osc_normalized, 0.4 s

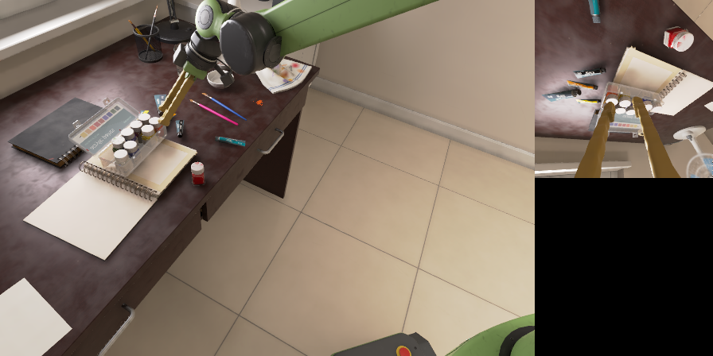R 782 518 115, 7 52 -85, -99 12 -1, 34. Camera 90 517 630, 63 -26 -74, -28 -95 9

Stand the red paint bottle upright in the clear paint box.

[-0.479, -0.216, 0.016, 0.005, -0.004, -0.660, -0.17]
